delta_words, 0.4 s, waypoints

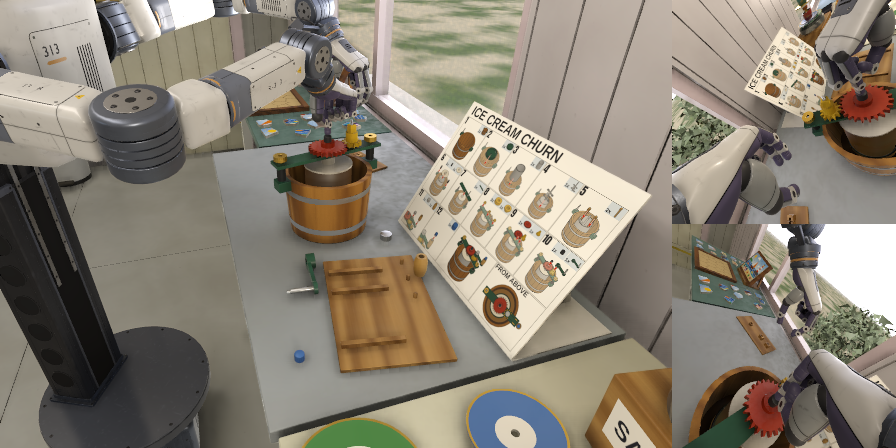R -16 340 911, 1 99 14, 46 -13 88, 0, tips 21 44 80, 17 47 124, 6 44 74, -10 40 66, -22 39 60. L 31 329 1085, 0 100 0, -84 0 54, 34, tips 15 -22 124, 24 -71 125, 6 -71 126, -10 -40 66, -22 -39 59. Base. Camera 1341, 0 53 85, 100 0 0

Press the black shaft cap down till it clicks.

R left 1 up 9 near 1 tipnear 1t500500500i501494498m500500500r500500500l500500500 L near 1 tipaway 0 open 1t500500500i500500500m500500500r500500500l500500499 B500500500
